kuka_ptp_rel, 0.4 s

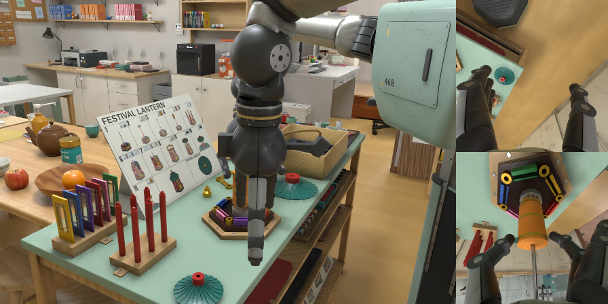R joints 108 64 -124 127 -43 4 -15, 438 -170 939, 11 48 -87, -97 24 1, 59, tips 0 -39 145, 23 102 130, 0 37 146, -23 102 130. L joints 127 40 -126 110 -70 22 52, 506 239 1037, -1 1 -100, 23 97 0, 126, tips 0 76 145, 23 -74 147, 0 -74 147, -23 -74 147. Torso joints 751. Base. Camera 628 698 1310, -16 -93 -33, -99 17 1

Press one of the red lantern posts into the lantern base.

R: PTP_REL {A1 1.83, A2 1.75, A3 0.68, A4 0.87, A5 -2.01, A6 1.54, A7 0.16}
L: PTP_REL {A1 0.01, A2 0.01, A3 0.01, A4 0.05, A5 0.00, A6 -0.01, A7 0.03}
